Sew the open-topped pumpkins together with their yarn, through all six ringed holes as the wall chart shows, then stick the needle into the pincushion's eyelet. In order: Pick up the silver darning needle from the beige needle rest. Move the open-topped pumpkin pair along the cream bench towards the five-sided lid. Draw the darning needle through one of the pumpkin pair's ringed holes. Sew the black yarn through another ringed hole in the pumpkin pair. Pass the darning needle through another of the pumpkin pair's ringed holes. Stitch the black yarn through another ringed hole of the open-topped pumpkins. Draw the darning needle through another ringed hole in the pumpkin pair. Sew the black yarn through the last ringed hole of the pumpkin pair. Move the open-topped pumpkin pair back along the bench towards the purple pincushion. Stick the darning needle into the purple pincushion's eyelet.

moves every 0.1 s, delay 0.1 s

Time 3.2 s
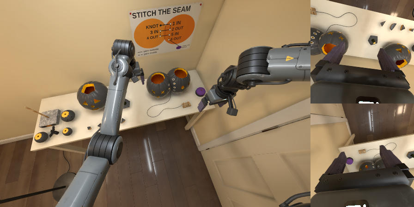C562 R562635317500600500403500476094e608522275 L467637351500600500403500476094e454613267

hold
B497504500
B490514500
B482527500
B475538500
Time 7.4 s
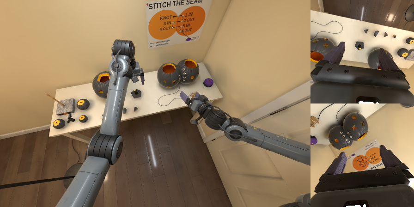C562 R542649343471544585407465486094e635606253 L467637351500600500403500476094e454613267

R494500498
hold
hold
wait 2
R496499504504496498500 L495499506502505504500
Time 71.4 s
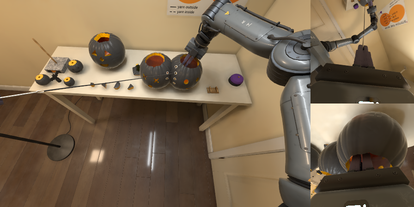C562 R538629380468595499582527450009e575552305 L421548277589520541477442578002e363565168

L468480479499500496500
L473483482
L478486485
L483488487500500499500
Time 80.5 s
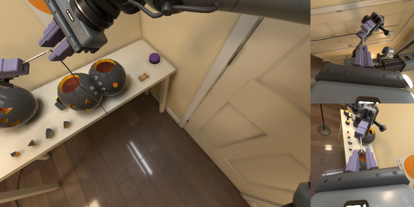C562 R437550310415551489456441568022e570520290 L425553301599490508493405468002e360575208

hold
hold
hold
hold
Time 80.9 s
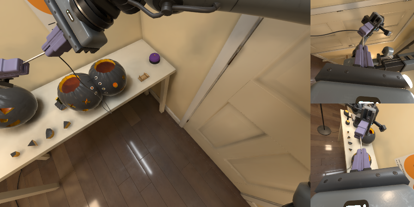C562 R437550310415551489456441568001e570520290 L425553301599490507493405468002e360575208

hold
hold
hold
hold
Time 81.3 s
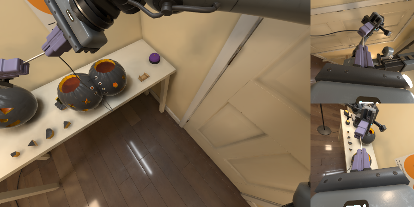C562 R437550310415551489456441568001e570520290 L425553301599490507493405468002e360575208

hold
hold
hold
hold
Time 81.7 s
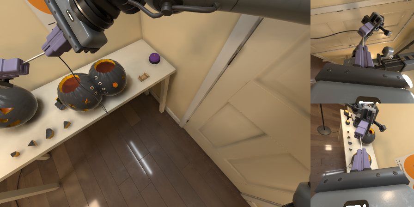C562 R437550310415551489456441568001e570520290 L425553301599490507493405468002e360575208

hold
hold
hold
hold
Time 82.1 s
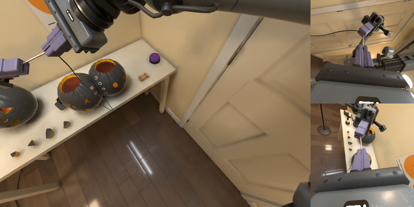C562 R437550310415551489456441568001e570520290 L425553301599490507493405468002e360575208

hold
hold
hold
hold
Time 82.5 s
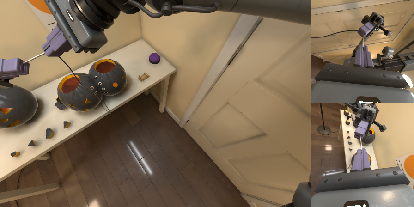C562 R437550310415551489456441568001e570520290 L425553301599490507493405468002e360575208

hold
hold
hold
hold
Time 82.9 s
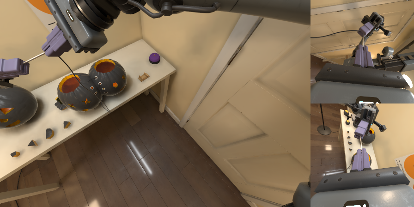C562 R437550310415551489456441568001e570520290 L425553301599490507493405468002e360575208

hold
hold
hold
hold
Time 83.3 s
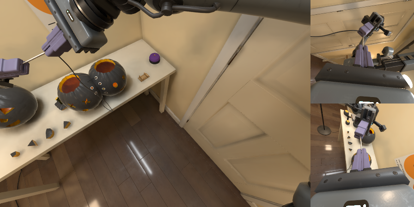C562 R437550310415551489456441568001e570520290 L425553301599490507493405468002e360575208

hold
hold
hold
hold
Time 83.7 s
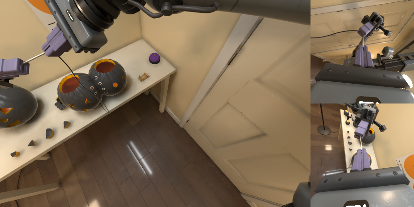C562 R437550310415551489456441568001e570520290 L425553301599490507493405468002e360575208

hold
hold
hold
hold
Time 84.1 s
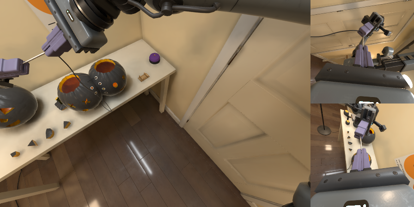C562 R437550310415551489456441568001e570520290 L425553301599490507493405468002e360575208

hold
hold
hold
L500500500500500500514
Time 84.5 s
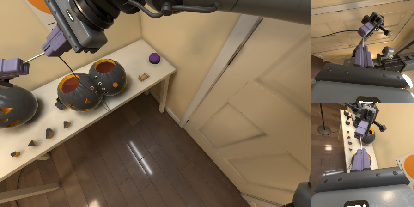C562 R437550310415551489456441568001e570520290 L425553301599490507493405468002e360575208

hold
hold
hold
hold
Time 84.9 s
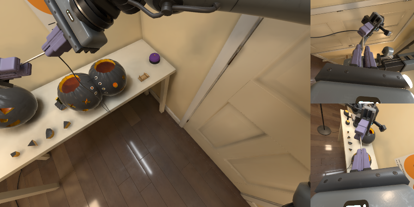C562 R437550310415551489456441568001e570520290 L425553301599490507493405468016e360575208

hold
hold
hold
L499500500
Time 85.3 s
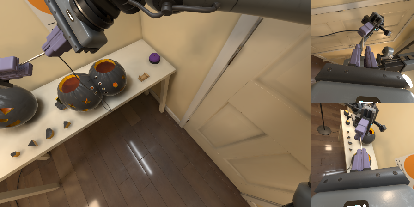C562 R437550310415551489456441568001e570520290 L425553301599490507493405468016e360575208

L496501498
R500500500499501500500 L491502496
L484504493
R500503500496503500500 L481506494499499501493
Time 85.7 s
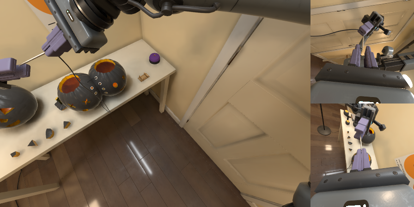C562 R437550310415551489457442569001e571520290 L422553300599490507493405468016e360575206

R499508501490507500500 L482510499495496503500
R499513503484512500500 L484515507491491506500
R500519504479516500500 L487522517487486510500
R500521503476518500500 L490528524483483513500
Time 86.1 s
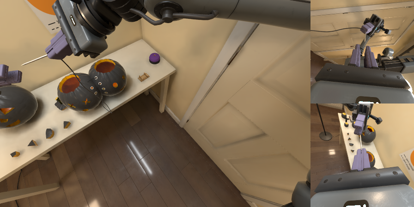C562 R437555311413549492467456584001e572525293 L414559301598498518502403478015e359571201

R500522504475518500500 L491531527481481514500
R499521504475518500500 L491531528480480515500
R500522504475519500500e501513507 L490531527480480515500
R500521504475519500500 L490531526480479515500
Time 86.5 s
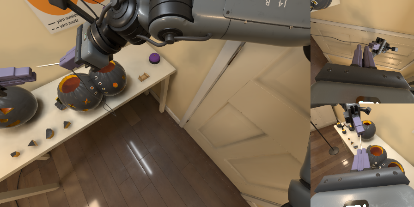C562 R437564312412547498493492599001e573532297 L410572313587526541524404510009e360565203

R500522504475519500500 L489532526480479515500
R500522504475518500500 L489531526480480515500
R500522504475518499500 L489530525480480515500
R500522504475519499500 L489530524480480515500
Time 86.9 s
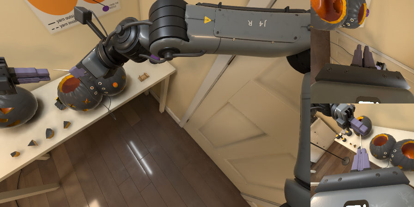C562 R437574314412548505522531593001e573539301 L405586324563558552535419548009e362559214

R501523504475519500500 L488530524480480515500e517478540
R501522504475519500500 L489530523480480514500e522478544
R501522504475519500500 L490529521481481514500e527480546
R500522503475518500500 L491529518483483512500
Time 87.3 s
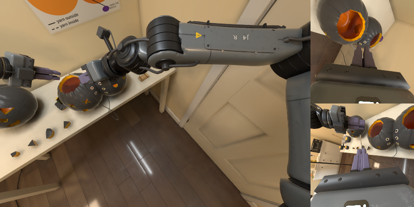C562 R437584316415552511546562564001e571546304 L399600334532584544530447579009e372550232

R500523503475518500500 L494526514488487509500
R500523503475519500500e494512504 L497522509492492506500
R500523502475519500500 L499515504
R500523503475518500500 L500508501
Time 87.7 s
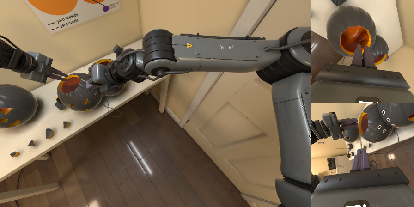C562 R437595317418556514558579520001e569553306 L397610339515593533522464591009e379549243

R499523504476517500500
R497522505479516499500
R493521508485511499500
R490520511491507500500
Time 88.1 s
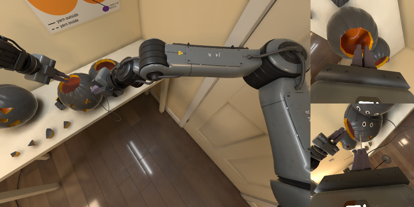C562 R436605319422561513558579478001e564560307 L397612339515593533522464591009e379549243

R489517511
R490511509
R494505505
hold
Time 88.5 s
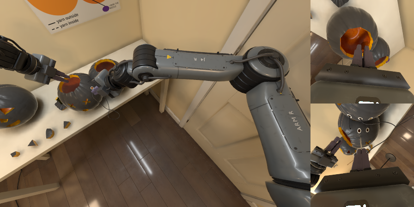C562 R432611324423562513557577472001e560564307 L397612339515593533522464591009e379549243

hold
hold
R499500501 L500502500
R498502502 L500503500
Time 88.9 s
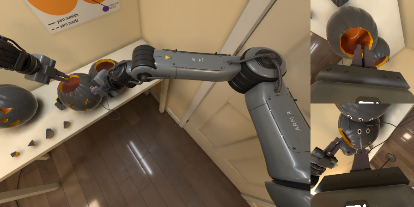C562 R432611324423562513557577472001e560564307 L397612339515593533522464591009e379549243

R496504503 L500505500499500499500
R494505504 L500507500499500498500
R494505504 L500509500499500498500
R496505504 L500509499499501498500
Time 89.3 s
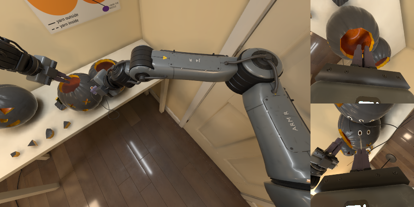C562 R430613326423562513557577472001e558565307 L397614340516593532521465591009e378551244

R496505504 L500508499499501498500
R496505505 L500509499499500498500
R495505505e496498499 L500509500499500498500
R495506505e494499499 L501509500499501498500
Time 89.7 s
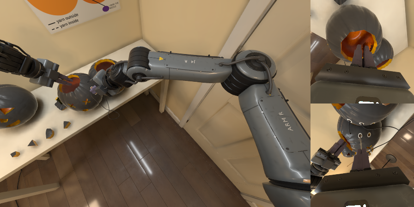C562 R428615328423562513557577472001e555565307 L397618339520593531521466592009e378554244

R495506505 L501509500499501498500
R494507506 L501509502498500498500
R492508507 L501510503497499499500
R492509508 L502510503496499499500
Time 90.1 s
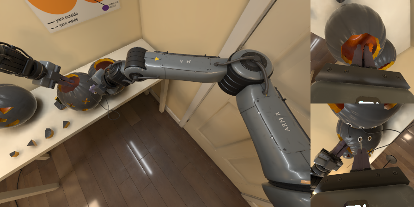C562 R425617330423562513557577472001e552566307 L397621340522593528520467592009e380555247

R492510508 L503510503496499499500
R491510508 L503510504496499500500
R492508507 L502509503497499500500
R494506505 L502507503497499500500
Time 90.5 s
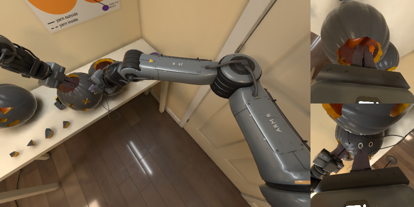C562 R421622334423562513557577472001e547569306 L398626341523595523519473594009e384556252

R496504504 L500505501
R498502502 L501502501
hold
hold
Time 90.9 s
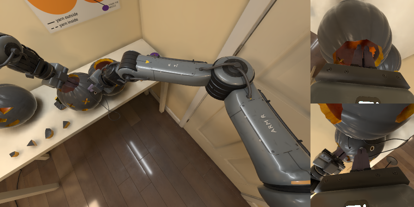C562 R420623335423562513557577472001e545569306 L399628342523595521518475595009e385556253

hold
hold
L500502501499500500500
L501505502497500499500
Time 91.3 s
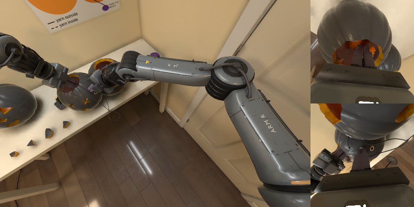C562 R420623335423562513557577472001e546569306 L399628342523595520518475595009e386556254

L503509504496500499500
L504511505497501499500
L506510504499502497500
L508507503502504495500
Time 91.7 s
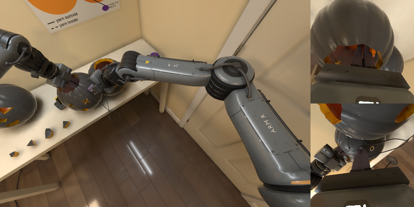C562 R420623335423562513557577472001e545569306 L401632344526595516519479596009e391558259

L510504503505506494500
L511503503507506493500
L511502502507506493500
L511502502507507493500
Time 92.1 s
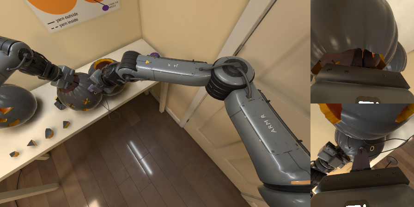C562 R420623335423562513557577472001e546569306 L405634345537590522525468592009e387562255

L511502503507507493500
L510501503506506493500e493504494
L507501501504504495500
L505500501503502497500
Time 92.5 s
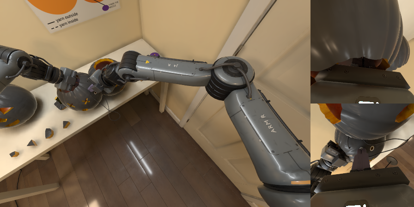C562 R420623335423562513557577472001e546569306 L409634346547585525529458586008e384564253

hold
hold
L502500500500501500500
L502500500500501500492
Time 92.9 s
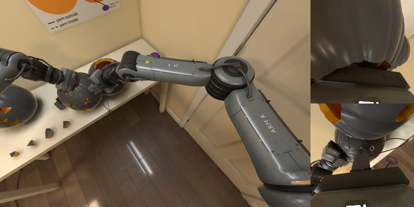C562 R420623335423562513557577472001e546569306 L410634346549583526529456585008e383565252

hold
hold
hold
hold
hold
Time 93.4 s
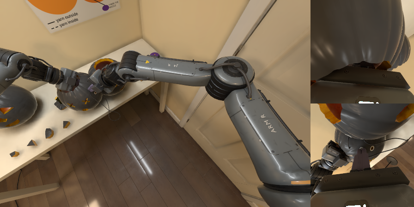C562 R420623335423562513557577472001e546569306 L410634346549583526530456585003e383565252

hold
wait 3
R500500500500500500511
hold
hold
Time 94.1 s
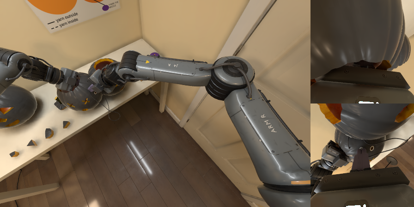C562 R420623335423562513557577472001e546569306 L410634346549583526530456585002e383565253

hold
hold
hold
hold
